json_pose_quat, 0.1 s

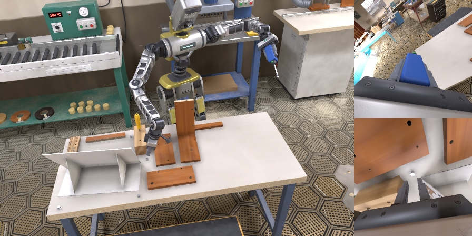R 498 -498 68, -18 -30 -94, 86 -51 0, 24. L 502 337 404, 82 -39 -41, -56 -51 -65, 42. Base. Camera 1621 -845 1194, -71 34 -62, 48 87 -7
{"right": {"position": [0.498, -0.498, 0.068], "rotation": [0.086, 0.856, 0.486, -0.153], "gripper": 0.024}, "left": {"position": [0.502, 0.337, 0.404], "rotation": [0.096, -0.683, 0.488, -0.535], "gripper": 0.042}, "base": [0.000, 0.000, 0.000]}

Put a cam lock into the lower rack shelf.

{"right": {"position": [0.496, -0.499, 0.063], "rotation": [0.084, 0.860, 0.478, -0.153]}, "left": {"position": [0.502, 0.337, 0.405], "rotation": [0.097, -0.682, 0.488, -0.536], "gripper": 0.032}}
